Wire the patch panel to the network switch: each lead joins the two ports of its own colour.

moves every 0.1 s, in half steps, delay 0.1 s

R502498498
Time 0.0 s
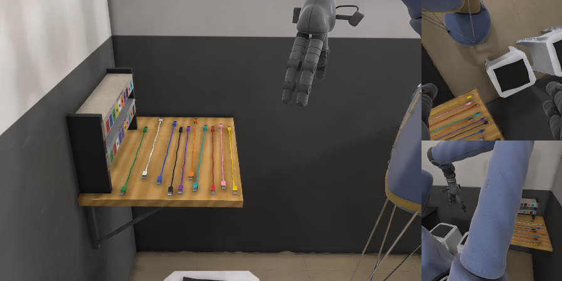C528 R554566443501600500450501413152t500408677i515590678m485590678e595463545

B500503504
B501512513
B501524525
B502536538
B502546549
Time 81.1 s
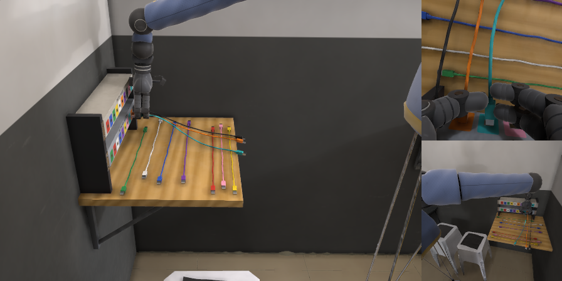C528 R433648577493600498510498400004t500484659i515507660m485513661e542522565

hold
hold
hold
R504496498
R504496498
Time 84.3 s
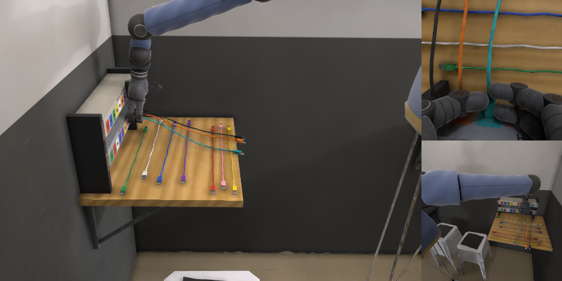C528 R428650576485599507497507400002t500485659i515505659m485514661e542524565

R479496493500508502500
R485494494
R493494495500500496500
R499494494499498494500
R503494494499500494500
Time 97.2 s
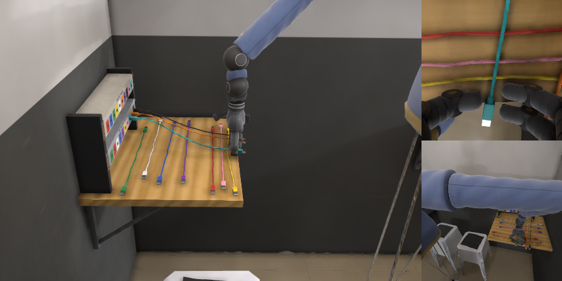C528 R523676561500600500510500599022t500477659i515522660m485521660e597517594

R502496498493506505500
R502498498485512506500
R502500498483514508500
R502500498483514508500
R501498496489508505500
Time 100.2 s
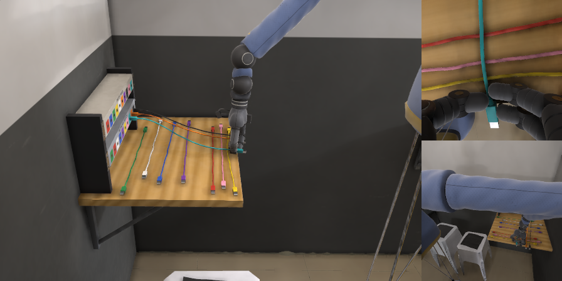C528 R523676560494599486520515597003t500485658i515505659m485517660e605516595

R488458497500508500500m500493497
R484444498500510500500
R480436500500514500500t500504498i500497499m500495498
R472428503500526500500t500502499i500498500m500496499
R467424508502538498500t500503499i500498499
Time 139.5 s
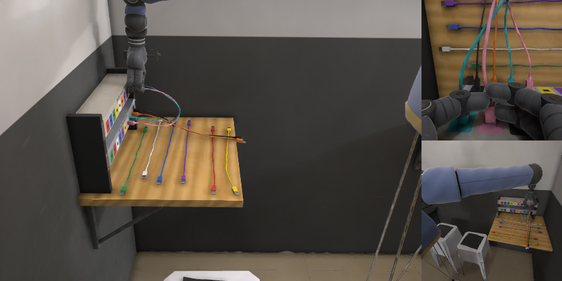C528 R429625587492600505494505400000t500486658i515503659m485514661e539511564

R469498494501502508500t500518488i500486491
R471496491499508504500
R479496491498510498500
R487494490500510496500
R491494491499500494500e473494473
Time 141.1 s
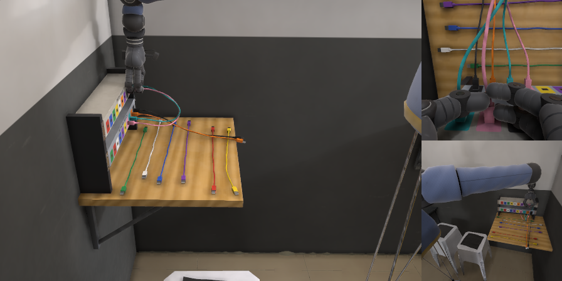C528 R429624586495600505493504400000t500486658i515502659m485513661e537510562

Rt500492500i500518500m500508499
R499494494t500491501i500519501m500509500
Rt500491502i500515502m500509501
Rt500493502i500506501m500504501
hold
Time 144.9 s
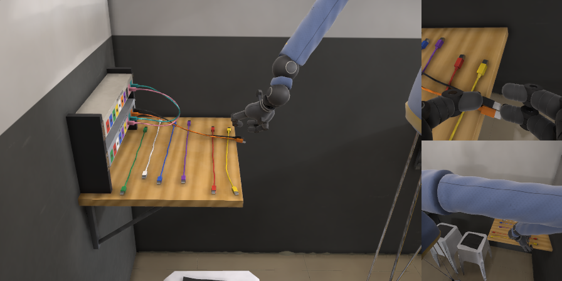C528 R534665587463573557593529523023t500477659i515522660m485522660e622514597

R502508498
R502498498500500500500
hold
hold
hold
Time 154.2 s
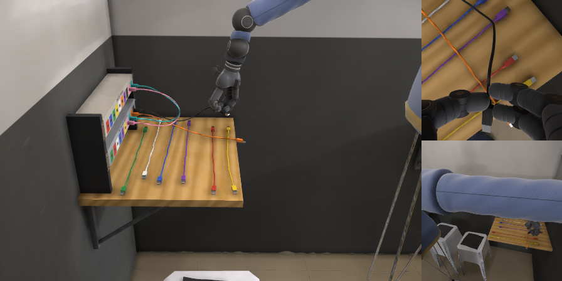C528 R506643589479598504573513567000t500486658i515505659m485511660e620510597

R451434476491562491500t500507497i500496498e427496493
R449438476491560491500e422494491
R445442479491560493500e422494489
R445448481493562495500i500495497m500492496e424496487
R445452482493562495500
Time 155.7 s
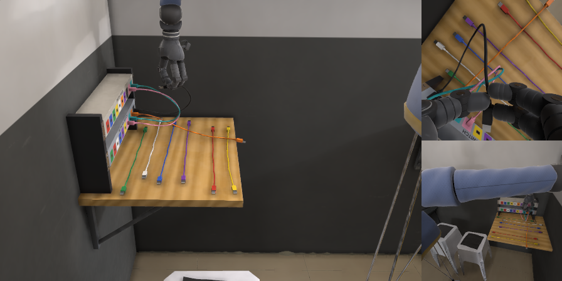C528 R459617579496600501555503416000t500486659i515504659m485512661e566505582

R437500494498558502500e428496458
R435502494498550502500
R441510495498538502500
R449516496500522502500
R457516497500510502500
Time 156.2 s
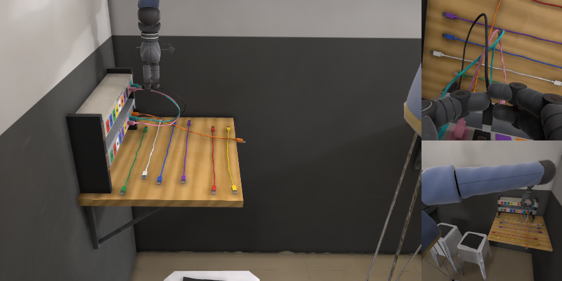C528 R441620578496600500513500401000t500486659i515504659m485512661e549506572

R466516498
R473514497500498502500
R486508498
hold
hold
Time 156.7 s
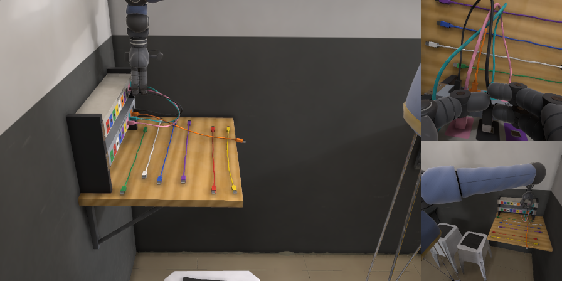C528 R433624578496600499511500401000t500486659i515504659m485511661e543509567

R505498495516496502500
R507500493531492504500i500496498m500493497
R503498492525492503500t500505497i500497498
R498496496t500503498i500499499m500495498
R496498499502502500500
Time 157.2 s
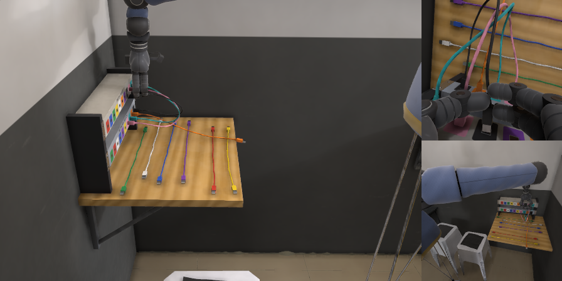C528 R433624577493599514516515402000t500486659i515504659m485511661e543508568

R498498500500506500500i500498499
R500496496500510500500t500504498
R497494490500516500500
R495496489500516500500m500494497
R495496489500514500500t500505497i500497499
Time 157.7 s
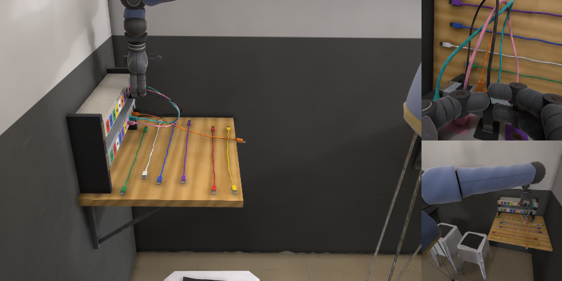C528 R432625577495599514507515401000t500486659i515504660m485511661e541508566

R497494490500508502500t500506496i500497498m500493496
R497494494500504502500t500507496i500496498
Rm500492496
Rt500508496i500496498
Rt500509495i500494497m500490495
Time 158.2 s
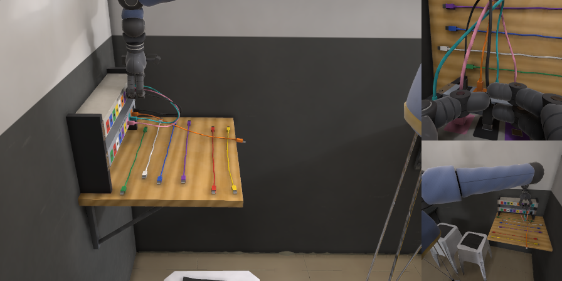C528 R432625576495599515501515401000t500486659i515504660m485511661e540509565

R496496497t500515491i500490494m500486492
R489496495500500502500t500519487i500486491m500482489
R485496496500498504500
R479496496499498506500t500519487m500481489
R471498497499500508500
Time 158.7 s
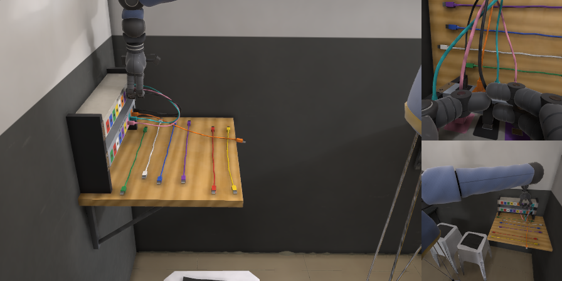C528 R431625576493599515502515401000t500487659i515502659m485512661e541509565

R463498496499500510500
R463498494501504508500t500519487
R467496492500508504500
R475496493500506500500e475500481
R485496494500500496500e478494483
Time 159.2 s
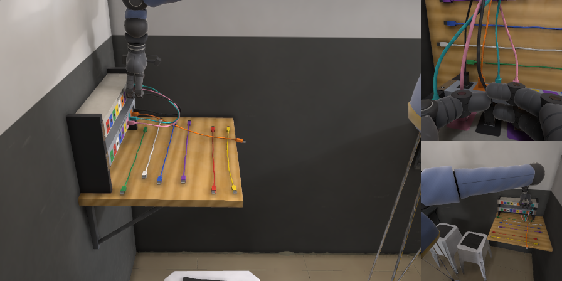C528 R430625577490598515497515401000t500487659i515502659m485512662e541510566

R493496493499498494500
R497494490499500494500
R499494490499500494500
R501496492
R501496492
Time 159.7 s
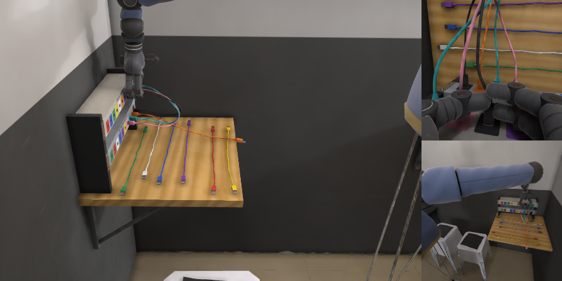C528 R430625576495599515498515401000t500487659i515502659m485512662e539508564

hold
hold
R497496494
R494496497498498500500
R488496497498498502500
R479498496499498506500
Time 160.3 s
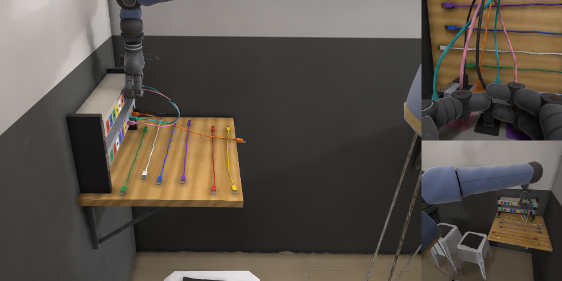C528 R430624576495599515499515401000t500487659i515502659m485512662e539508564

R471500495499498510500
R463500496499498512500
R463500496499504508500
R467500494499508504500
R475498493500504498500
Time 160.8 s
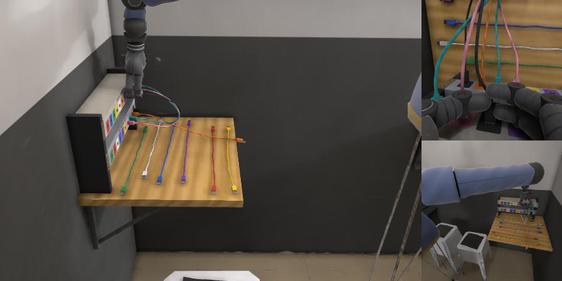C528 R429625577490598515496515401000t500488658i515502659m485513662e540510565

R485496494499500494500
R491496493499500494500
R495496493499502494500
R497496492498500496500
R499496492498498496500
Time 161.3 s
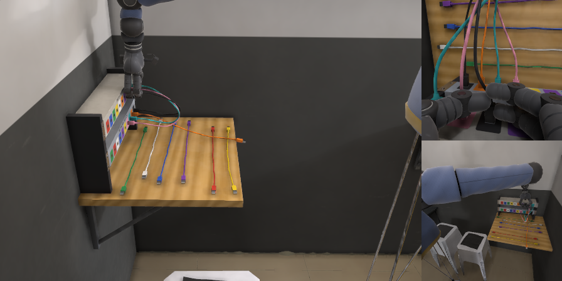C528 R429624576494599515496515401000t500487658i515502659m485512662e538509564

hold
hold
hold
R495496495
Rt500512492i500495495m500487492
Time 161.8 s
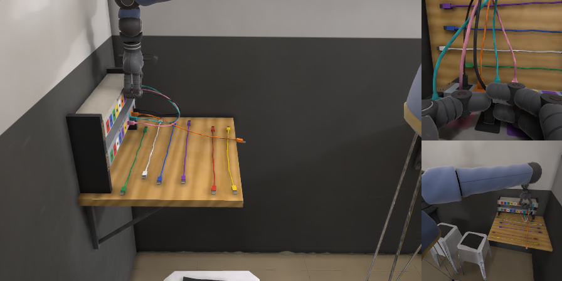C528 R429624576496599514496514401000t500488659i515502659m485512662e538509563

Rt500499498i500509499m500500496
Rt500490501i500519501m500508498
Rt500488502i500520502m500510498
Rt500488503m500509500
Rt500492501i500506501m500504500
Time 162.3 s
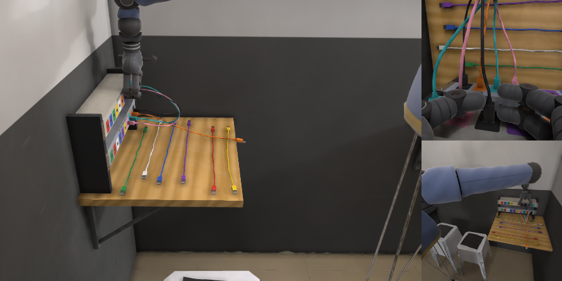C528 R428624576496599514497514401021t500477659i515521660m485521660e537509562

Rt500497500
Rt500499499
hold
hold
Rt500501500
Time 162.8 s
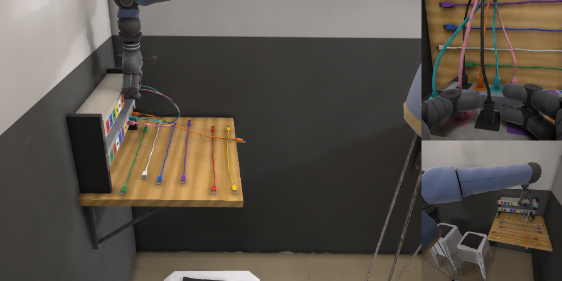C528 R429624576496599514497514401024t500475658i515522660m485522660e537509563

hold
Rt500501500
Rt500501500
R503496496t500501500
R505496495
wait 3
R512476497
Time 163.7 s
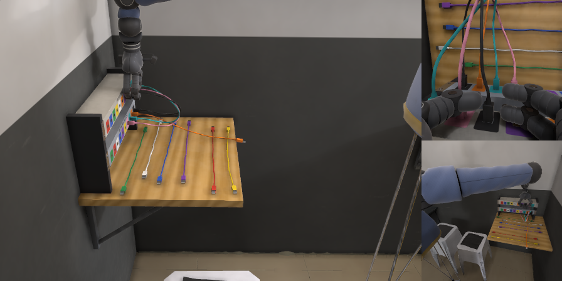C528 R429624576496599514497514401023t500476658i515522660m485522660e538509563

R523454493498496500500
R546440484490482497500
R571444473483466492500e538434528
R589462453483456490500e544436531
R596482432485450490500e555464536
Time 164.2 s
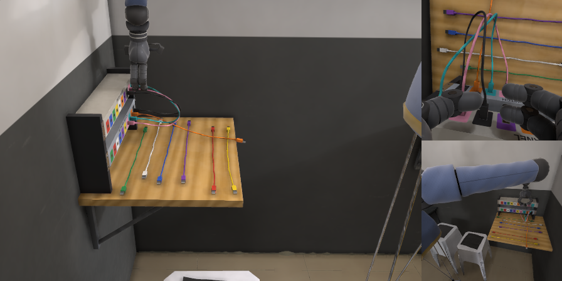C528 R439614572497600506513507401023t500477658i515522660m485522660e550497572

R599504419489452493500
R594512416495454495500
R592512414498456496500
R592514412498458498500
R592514412498458498500e537504520
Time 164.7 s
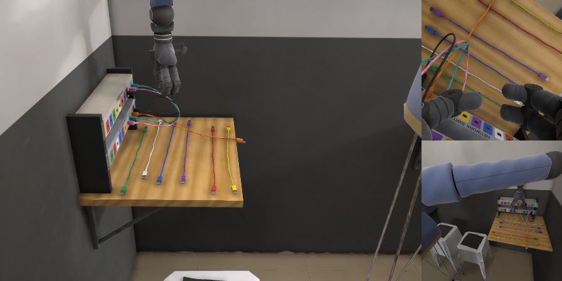C528 R465615551499600501553501415023t500477658i515522660m485522660e566497582

R592514414498458498500
R587512417498458498500
R583514421498460498500
R581522424500460498500
R585536421500456498500
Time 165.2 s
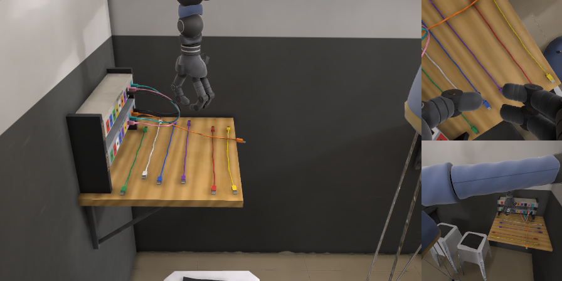C528 R486619531499600501579501438023t500477658i515522660m485522660e573498585

R583552423498454500500
R578564428499454504500
R571580437499454504500
R562592444499454504500
R554596451499456506500
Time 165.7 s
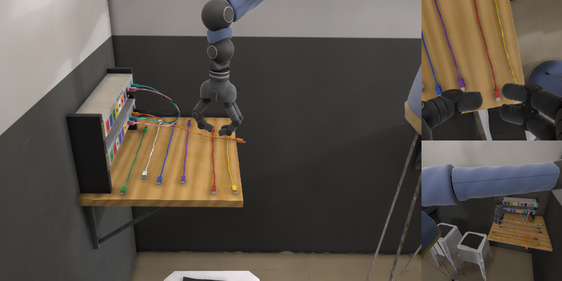C528 R508637511496600500598504480023t500477658i515522660m485522660e573507586

R553596455497458506500e500542498
R544590462497464506500e498536498
R531580472497474506500e496532497
R518566484499486504500
R509554495498494502500
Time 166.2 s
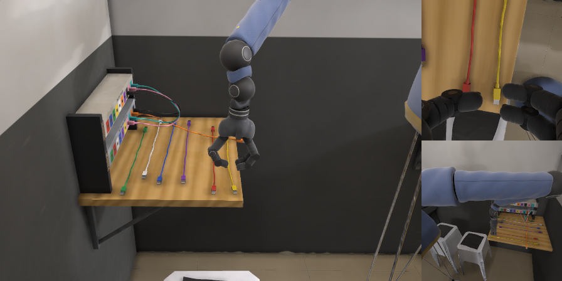C528 R519661501492600497599508511023t500477658i515522660m485522660e569517583

R504532498
R502512500
hold
hold
hold
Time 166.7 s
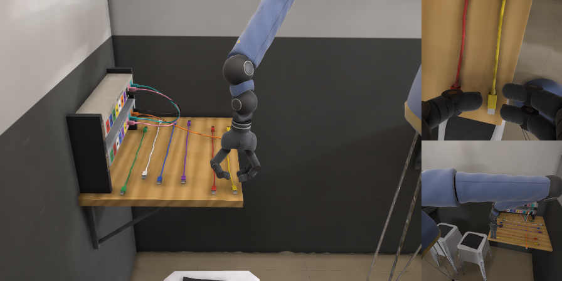C528 R519668501492600496599509512023t500477658i515522660m485522660e569519583

R500496498
hold
R498496498
hold
hold
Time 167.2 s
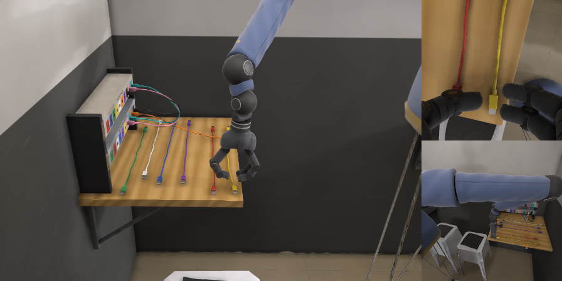C528 R518667501491600496599509512023t500477658i515522660m485522660e569519583

hold
R503508496500502500500
R503520496500504500500
R501524496
R501524496500502500500
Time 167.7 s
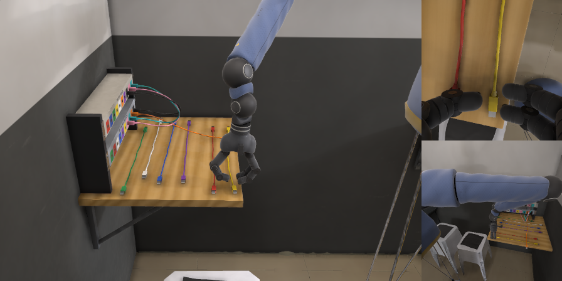C528 R518671501492600496599509511023t500477658i515522660m485522660e567521582

R502524498
R502520498
R502510498
hold
R502500498t500504500i500496500m500496500
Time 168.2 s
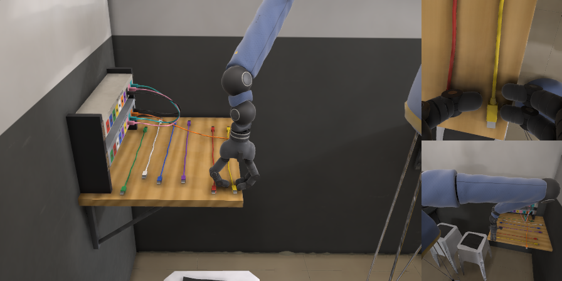C528 R518676501492600496599509510023t500477658i515522659m485522660e566523581

hold
Rt500504501i500496501m500496501
Rt500503500i500496501m500496500
Rt500503500i500496501m500496500
Rt500503500i500496501m500495500
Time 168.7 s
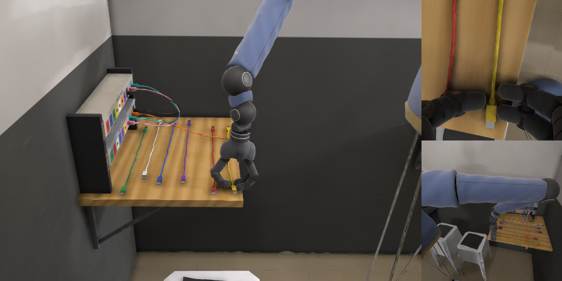C528 R519676501492600496599509510012t500482659i515516659m485516660e566523581

Rt500504500i500496501m500495500
Rt500499500i500496501m500501500
Ri500496501
Ri500495500
R502498498i500495500
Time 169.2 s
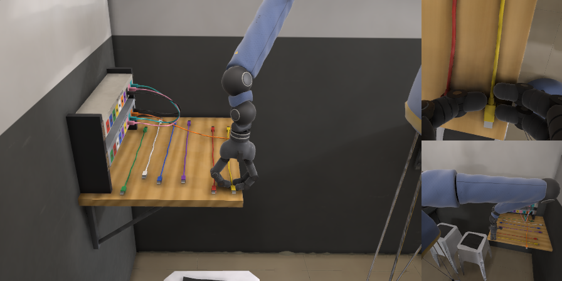C528 R519676501492600496599509510009t500482659i515510660m485516660e566523581

Ri500495500
Ri500495501
Ri500495500
Rt500504499i500499499m500498500
Rt500507498i500498498m500496499
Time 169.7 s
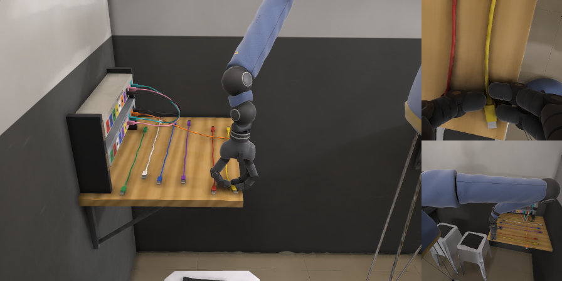C528 R519676501492600496599509510006t500482659i515504660m485516660e566523581

Rt500508496i500498497m500495498
Rt500505498i500498499m500496499
Rt500503498i500499499m500497499
hold
hold
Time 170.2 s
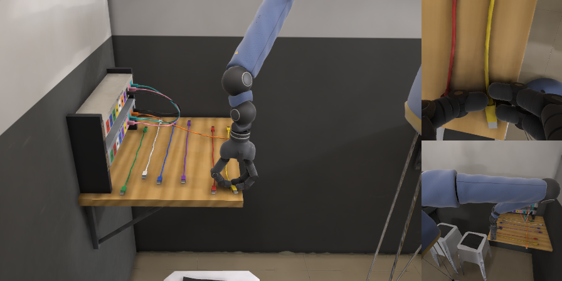C528 R519676501492600496599509510004t500484659i515505659m485516660e566523581

Rt500504498
hold
R504500498
hold
Ri500498499m500496499
Rt500505498i500497499
Rm500495499
R502496498t500506497i500496498m500495498
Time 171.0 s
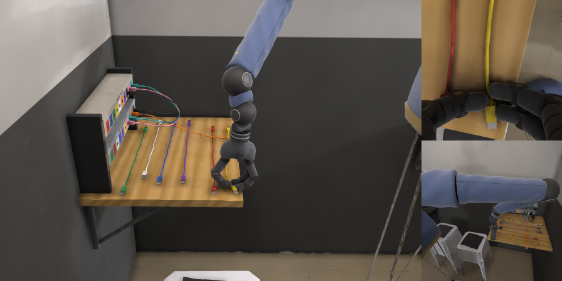C528 R519676501492600496599509510004t500484659i515505660m485515660e566523581

R502480498t500507496m500494498
R502460498t500507497e509478507
R500436498t500505498i500498499m500496499
R498422498t500504498
R498412498502502500500t500505497
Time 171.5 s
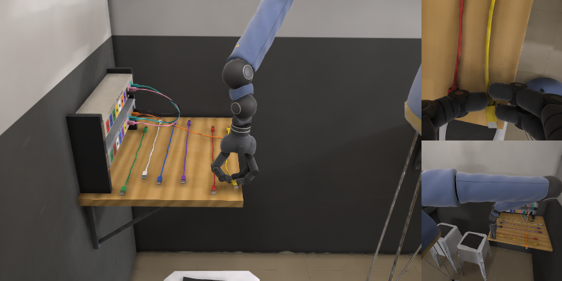C528 R519666501491600496599509510003t500484659i515505660m485516660e570518583

R498404500i500497498m500495498
R497392506500504500500t500506497i500496498m500494498e539456519
R496382515500508500500t500507496m500494497e547454520
R495372523500514502500i500495497m500493497e560456527
R494364531499520504500t500508496
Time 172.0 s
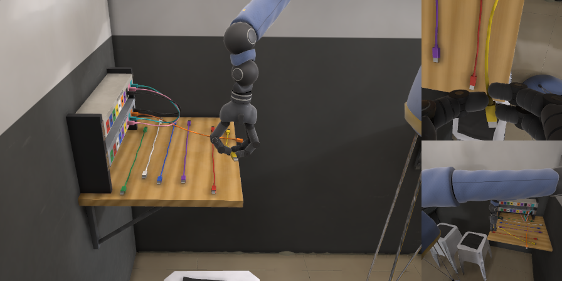C528 R517639503490599496599510506003t500484659i515505660m485516661e581506589

R491360539495526511500
R488358550494532515500
R483360560490538517500i500495497
R480364567486540518500
R481372577484542516500
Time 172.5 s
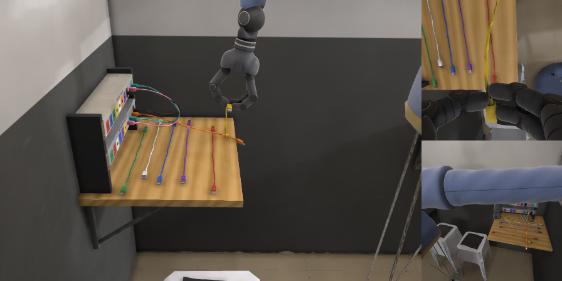C528 R513602517477597494595522477003t500484659i515504660m485516661e612503597

R482382583482546514500
R483402589479548511500
R485422594479550507500e581528500
R488440598478552503500e564530498
R491456594478554501500e548526496
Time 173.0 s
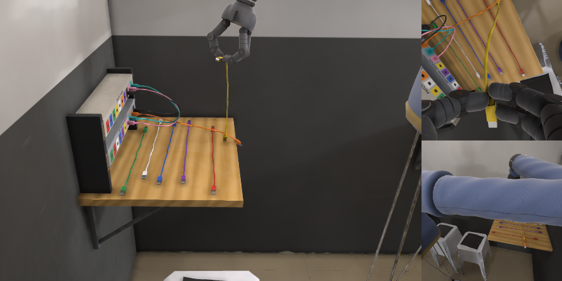C528 R508577540464593490574521436003t500484659i515504660m485516661e635509598

R492464580478554499500
R493466561478554499500
R503464538479554496500
R508458517481552496500
R518462500483548496500e512488501
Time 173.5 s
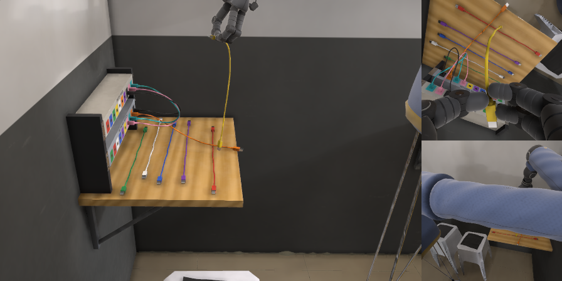C528 R507567558461591489534503406003t500484659i515504660m485516661e640511597

R525466489483544494500e520482500
R531478486483540494500e526486499
R533488488485536496500e532492498
R534502498490530497500e540492497
R529512510492524497500e542494495
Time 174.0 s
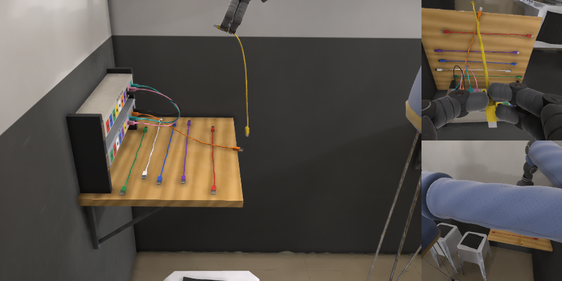C528 R513562556461591490496488401003t500484659i515504660m485516661e647508597

R517524520494516497500e534496494
R497534523496508499500
R470548518500502498500
R445558511502498498500
R420564502503496496500
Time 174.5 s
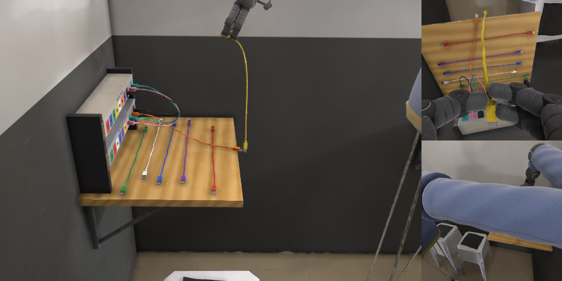C528 R512572561462592490486484402003t500484659i515504660m485516661e645506597

R401568496505496493500
R386568490507496493500
R377568487507496493500
R375564485509496491500
R373562485509496491500
